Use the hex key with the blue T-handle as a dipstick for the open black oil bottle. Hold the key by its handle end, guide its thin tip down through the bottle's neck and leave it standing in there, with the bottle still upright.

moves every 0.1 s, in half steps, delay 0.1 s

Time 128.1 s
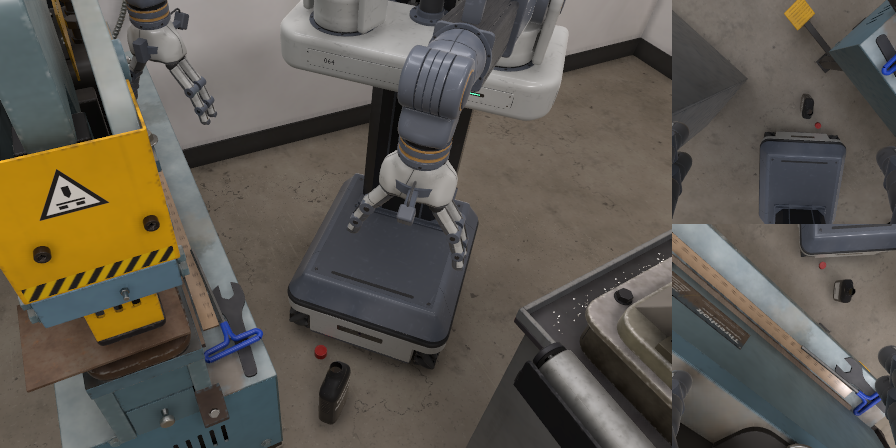C547 R435641451500600500594500466126t500425646i512574647m488574647e450587470 L529641376500600500406500534126t500575645i512426647m488426647e540586399

R501498503 L501498503
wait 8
R504496501t500501500i500499500m500499500 L500494500
R514494507495500502500t500509500i500491500m500491500 L501484498497498501500
R530490511491500507500t500512500i500488500m500488500 L501470498495496502500
R551484511488502511500t500511499i500489499m500489499 L501450498492492504500
R564478503485506512500t500508499i500490499m500490499 L498432495490488505500
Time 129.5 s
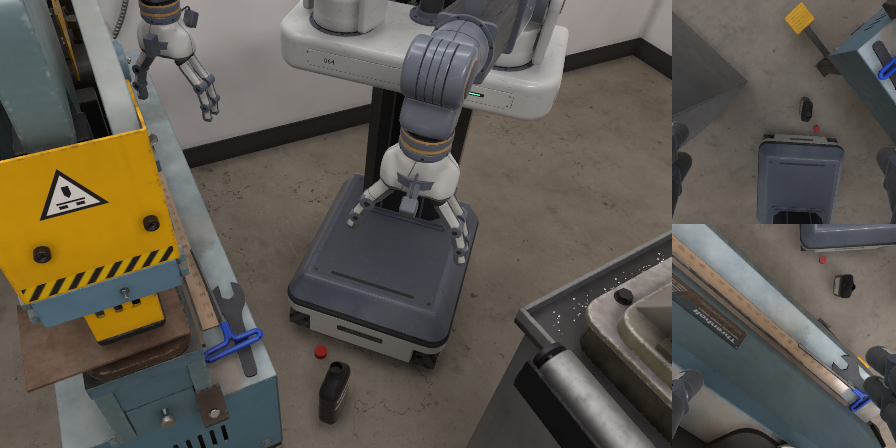C547 R439640452497600495594502466111t500435646i512563647m488563647e454587473 L529637376499600497405500532126t500575645i512426647m488426647e540583400

R569474479489514507500t500506500i500489500m500489500 L498422495487486506500
R565470448493520502500t500506500i500488500m500488500 L499418497485486505500
R557468427499524497500t500506500i500488499m500488499 L501416498485484505500
R552468417502526494500t500507500i500488494m500488494 L500416500485484505500
R550472412502526494500t500508500i500487489m500487489 L501416503487486506500
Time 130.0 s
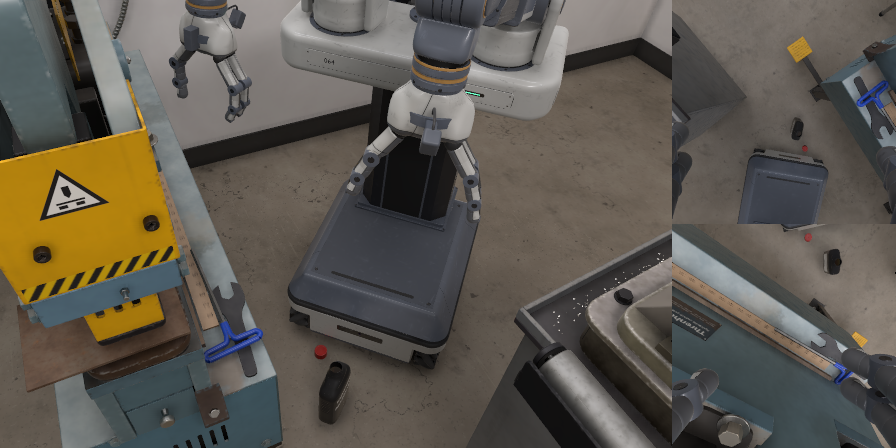C547 R456633441492599490587503451083t500445646i512546646m488546646e470582470 L528616374495599485402498519126t500575645i512426647m488426647e541567404

R547476408500526494500t500509500i500487486m500487486 L502416505487486506500
R541480406500528494500t500509496i500496493m500496493 L504416508485484505500
R534484404501528492500t500509492i500497495m500497495 L503416510485484505500
R526488401501528492500t500509488 L504418512485484505500
R520492399500528494500t500510489i500501500m500501500 L505418515485484507500
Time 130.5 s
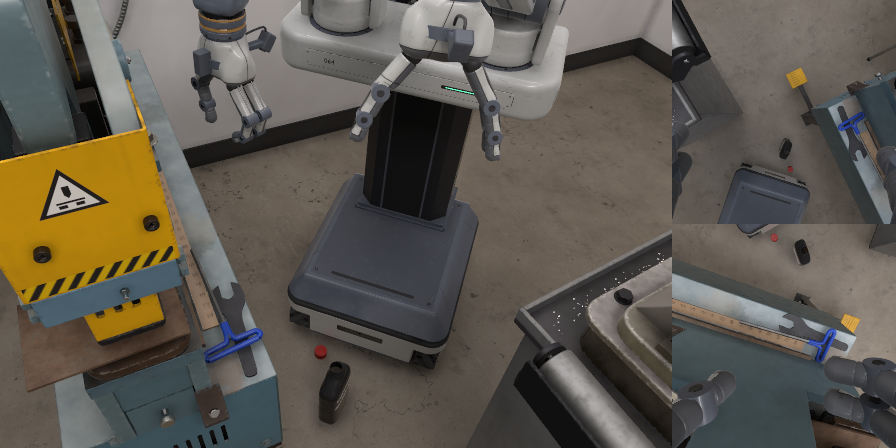C547 R467628416496600494572499431055t500460640i512532632m488532632e476576445 L528594375493596471400494505126t500575645i512426647m488426647e543550412

R515498397502528494500t500509497i500497498m500497498 L507422515485484507500
R508500397502526494500t500497503i500499499m500499499 L508428513485486505500
R503502401499526496500t500499500 L504444512490490503500
R497504410499524496500t500502497i500498499m500498499 L503462510493492502500
R498504432499518496500t500509496i500494498m500494498 L502480505
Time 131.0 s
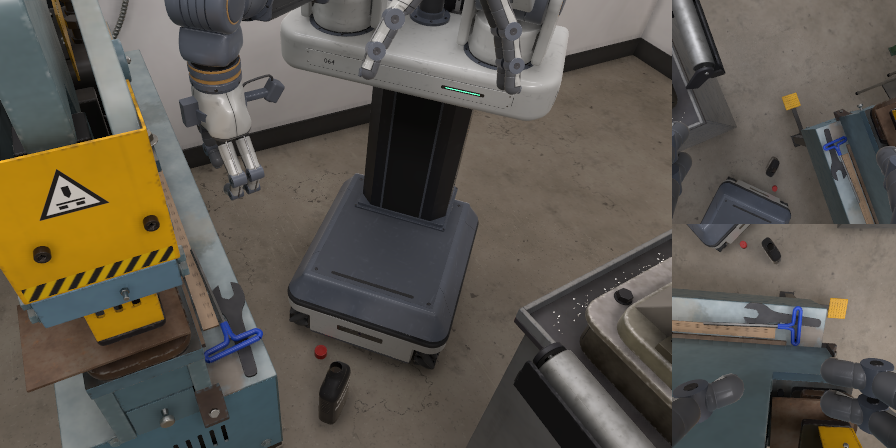C547 R470629388500600497552498415048t500466634i512530631m488530631e476574416 L530577378493591460401489494126t500575645i512426647m488426647e544537421

R499502455499512497500t500501497i500501500m500501500 L501492503
R501498479t500499498
Rt500497498
hold
hold
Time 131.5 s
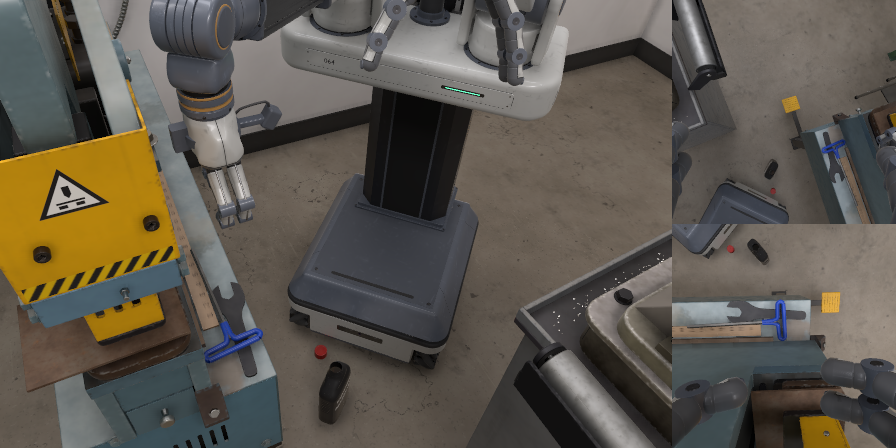C547 R470630380501600497546497411045t500468630i512531630m488531630e474575405 L530575378493591458401489493126t500575645i512426647m488426647e544535422

hold
hold
L501496504
R501494504 L501494504
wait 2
L501498503
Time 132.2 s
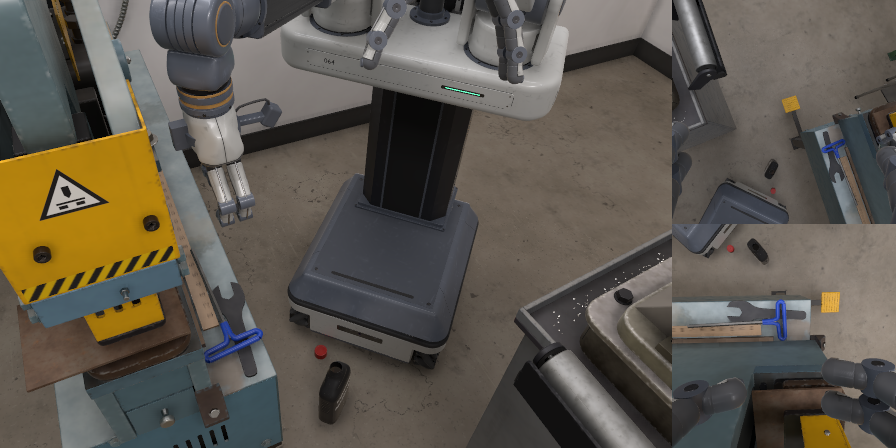C547 R470629380501600497546497411046t500468629i512531630m488531630e474574406 L530575379493591459401489493126t500575645i512426647m488426647e544535422

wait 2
R501504503e498506499 L501504503e503508499
R501514503e498516499 L501514503e502516501
R499522502e498526499 L501522503e500526500
R499528502e498532499 L501530503e500534500
R501538503e498540499 L501538503e500542500
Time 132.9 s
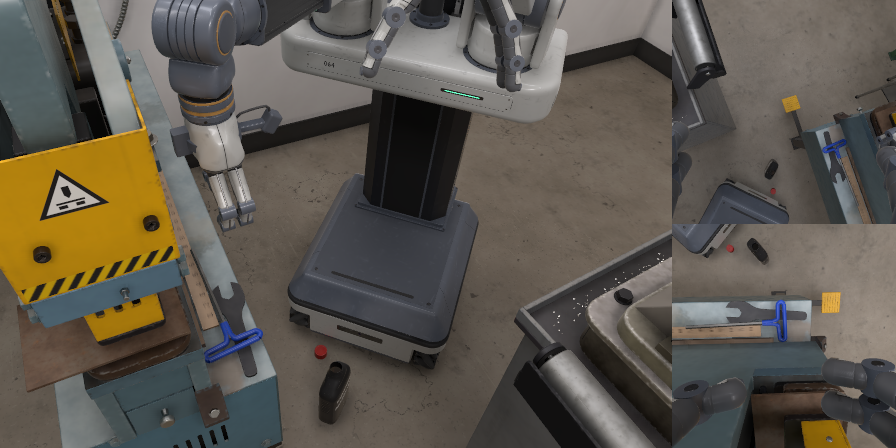C547 R470632380501600497546497411046t500468629i512531630m488531630e474578406 L530578379493591458401489493126t500575645i512426647m488426647e544538422

R502544501e500546500 L501544503e500546500
R502550501e500550500 L501550503e501550503
R501548503e500548500 L499548502e500550500
R501538503e498540499 L499538502e501542498
R499534502e498538499 L501534503e500538500
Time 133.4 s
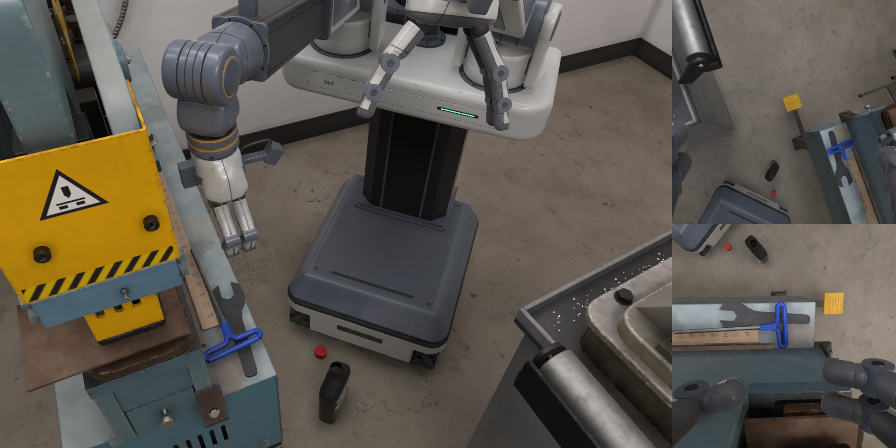C547 R470645380501600497546497411046t500468629i512531630m488531630e474590406 L530591378493591459401489493126t500575645i512426647m488426647e544551422

R499536502e498540499 L501536503e502540501
R501540503e498544499 L501540503e502542501
R501538503e500540500 L501538503e500542500
R501540503e500542500 L501540503e502542501
R499538502e498540499 L501538503e500542500
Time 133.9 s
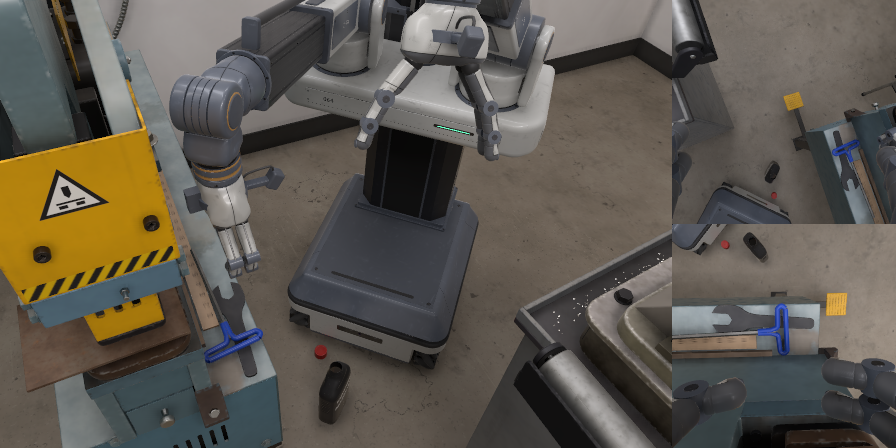C547 R470656380501600497546497411046t500468629i512531630m488531630e474601406 L530602379493591458401489493126t500575645i512426647m488426647e544562422

R500536500e498540499 L501536503e500540500
R502538501e498542499 L501538503e500542500
R501542503e500546500 L501542503e500546500
R501544503e500546500 L499544502e500546500
R499540502e498542499 L499540502e500542500
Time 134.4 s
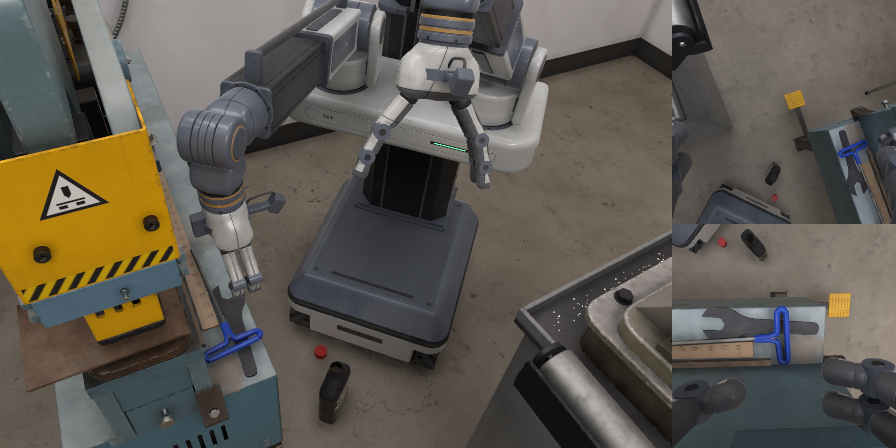C547 R470667380501600497546497411046t500468629i512531630m488531630e474612406 L530613379493591458401489493126t500575645i512426647m488426647e544573422

R501532503e498536499 L501532503e500536500
R501530503e498534499 L501532503e503536499
R502536501e500538500 L501536503e502538501
R500536500e499538497 L501536503e502540501
R499538502e498542499 L501538503e500542500
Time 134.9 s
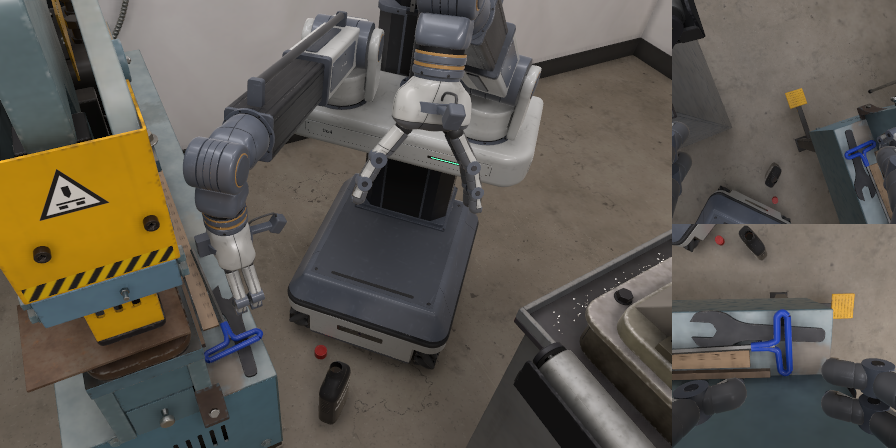C547 R470678380501600497546497411046t500468629i512531630m488531630e474623406 L530624379493591459401489493126t500575645i512426647m488426647e544583422

R501540503e498544499 L499540502e500544500
R501544503e500546500 L499544502e500546500
R502540501e500542500 L501540503e500544500
R499540502e498542499 L501540503e502542501
R499534502e498538499 L501534503e500538500
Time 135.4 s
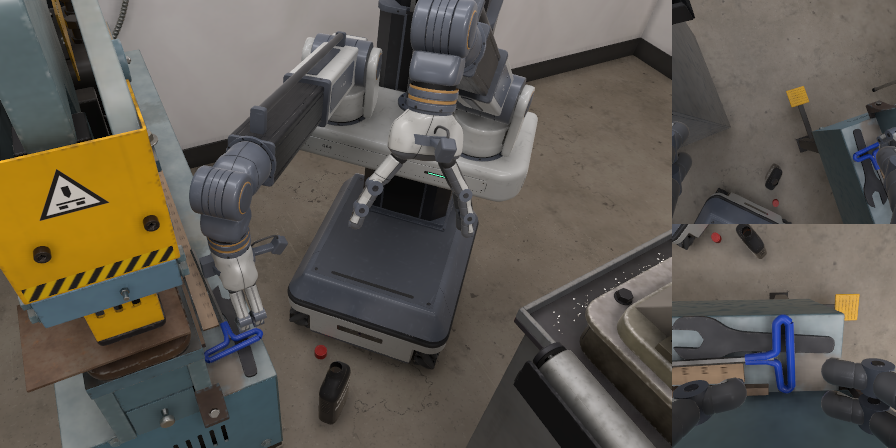C547 R470689380501600497546497411046t500468629i512531630m488531630e474634406 L530635379493591458401489493126t500575645i512426647m488426647e544595422

R499532502e498536499 L499532502e501536498
R502528501e501534498 L501530503e501534498
R502522501e500526500 L502522501e501526498
R501514503e500518500 L502514501e501518498
hold
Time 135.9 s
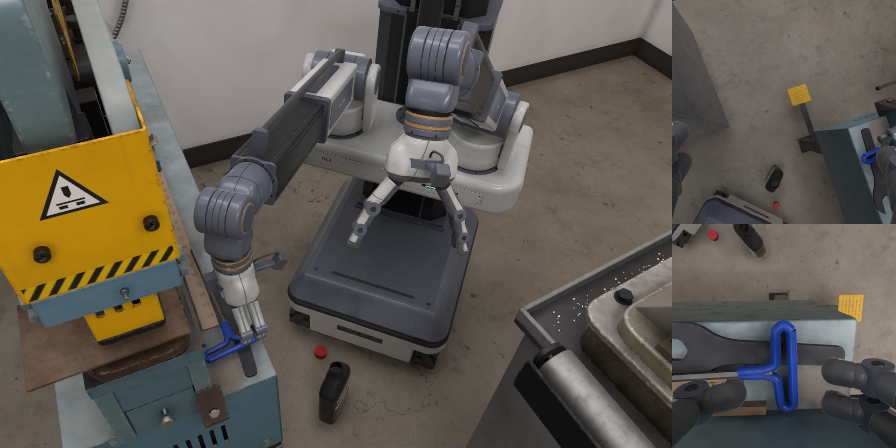C547 R470698380501600497546497411046t500468629i512531630m488531630e474643406 L530644379493591458401489493126t500575645i512426647m488426647e544604422

hold
hold
hold
hold
R504510501498500499500t500501500i500498500m500498500
R506526502497500497500t500500501i500499500m500499500
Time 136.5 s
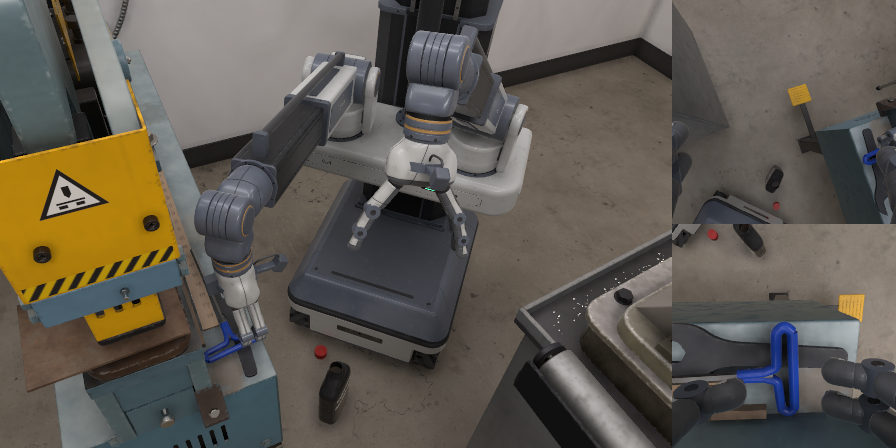C547 R470699380501600497546497411046t500468629i512531630m488531630e474644406 L530645379493591458401489493126t500575645i512426647m488426647e544605422

R508540503497502497500t500506499i500494499m500494499
R506548502496502499500t500502500i500499500m500499500
R506546502496500499500
R504536501
R502526501
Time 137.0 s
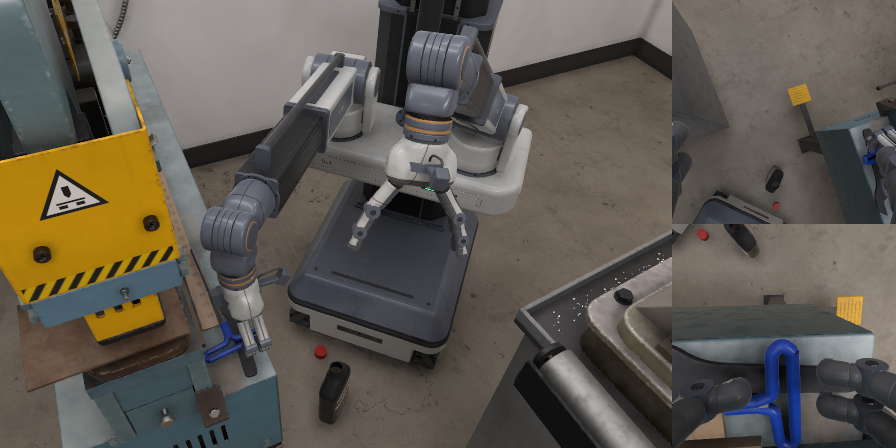C547 R471710380503600494545494411040t500471629i512528630m488528630e475653408 L530645379493591459401489493126t500575645i512426647m488426647e544605422

R502516501
R501508503
hold
hold
hold
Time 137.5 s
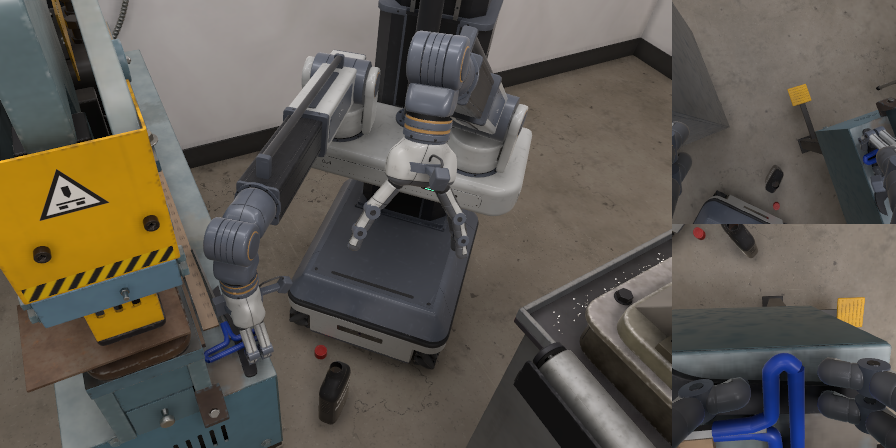C547 R472714380503600494545493411041t500471629i512529630m488529630e475657408 L530645379493591458401489493126t500575645i512426647m488426647e544605422

hold
R500496500t500504500i500496500m500496500
Ri500495500m500495500
Rt500504500
Rt500503500i500495500m500495500
Ri500495500m500495500
Rt500502500
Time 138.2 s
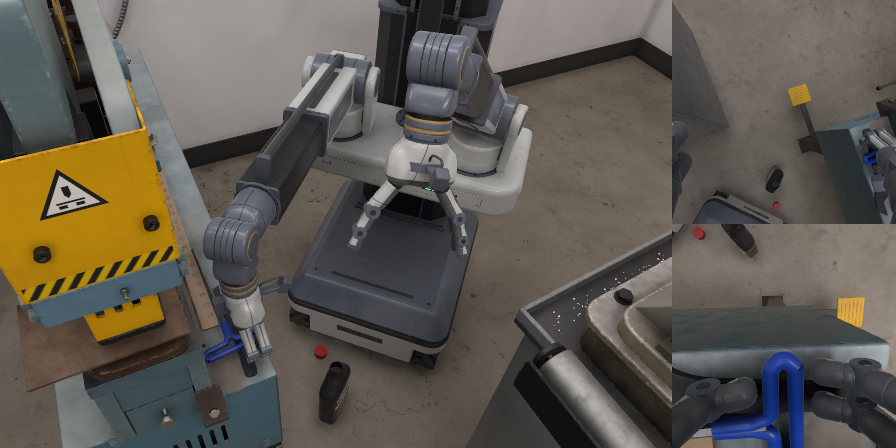C547 R472714380503600494545493411031t500475630i512523630m488523630e475657408 L530645379493591459401489493126t500575645i512426647m488426647e544605422

Rt500503500i500495500m500495500
Rt500504500i500495500m500495500
Rt500504500i500501500
Rt500502498i500498499m500499499
Rt500508495i500493496m500494497
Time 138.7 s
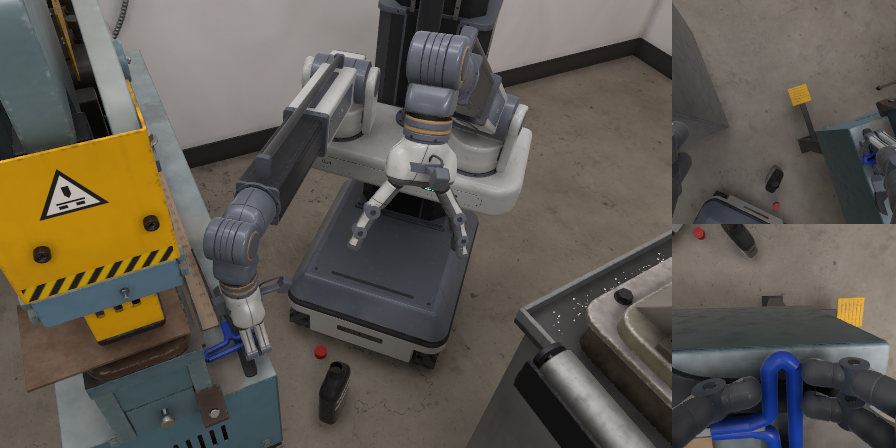C547 R472714380503600494545493411023t500478630i512519631m488518631e475657408 L530645379493591458401489493126t500575645i512426647m488426647e544605422

Rt500514492i500487494m500489494
Rt500515491i500487493m500487493
Rt500516492i500486494m500486494
hold
R501492503
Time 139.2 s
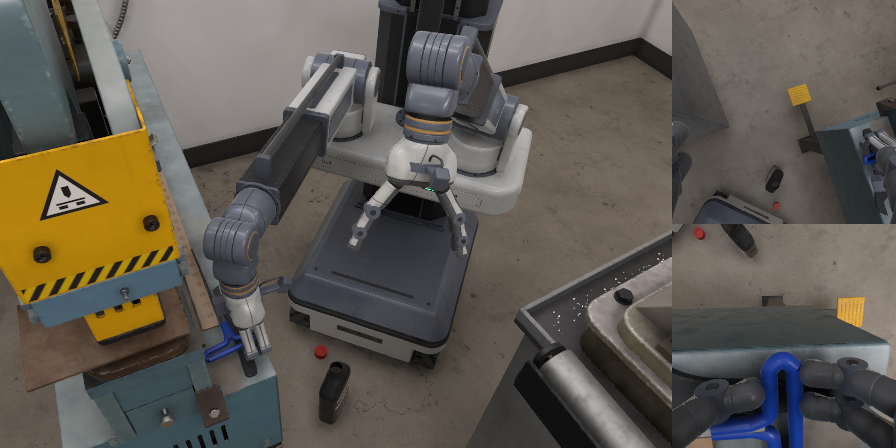C547 R472714380503600494545493411020t500480629i512517630m488517630e475657408 L530645379493591458401489493126t500575645i512426647m488426647e544605422

R501486503m500486493
R505478504
R509472505
R514462507
R518456508
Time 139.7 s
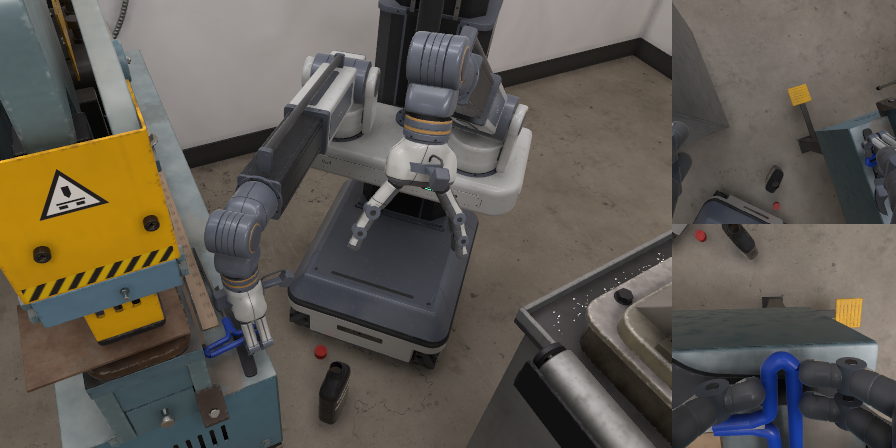C547 R473710381503600494545493411020t500480629i512517630m488516631e476654408 L530645379493591459401489493126t500575645i512426647m488426647e544605422

R518460510
R512470508
R507482505
hold
hold
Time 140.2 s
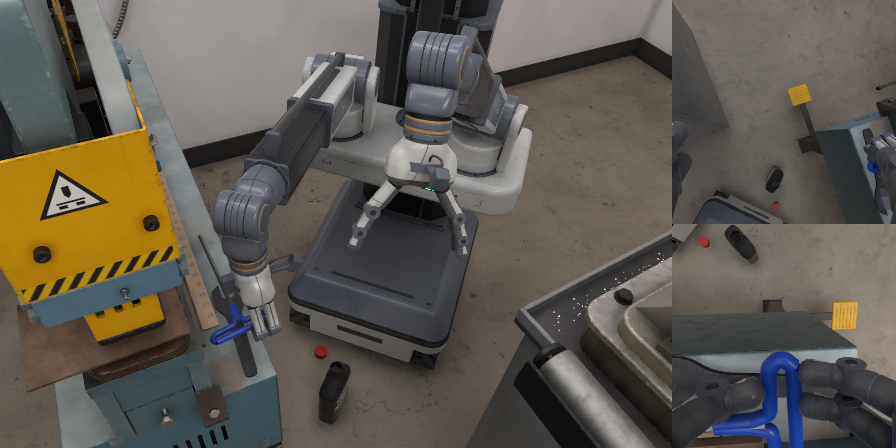C547 R476702382503600494545493411020t500480630i512517630m488516631e479648410 L530645379493591459401489493126t500575645i512426647m488426647e544605422

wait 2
R509496505497504501500
R519496511492508504500
R536496517487512508500
R547498523483516511500
R558498527478520514500
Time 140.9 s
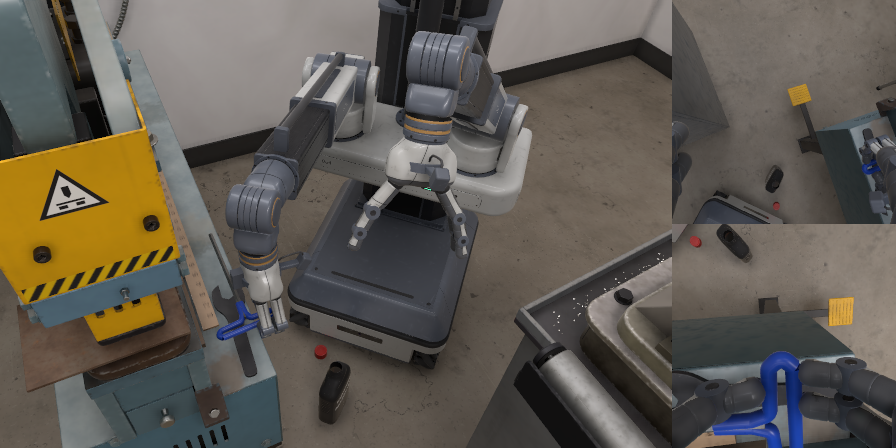C547 R480703384500599489541489409020t500480630i512516630m488516631e484648415 L530645379493591459401489493126t500575645i512426647m488426647e544605422

R564498524476524515500
R557498512475524517500
R546502495473524516500
R534504476473526516500
R525506464473526516500
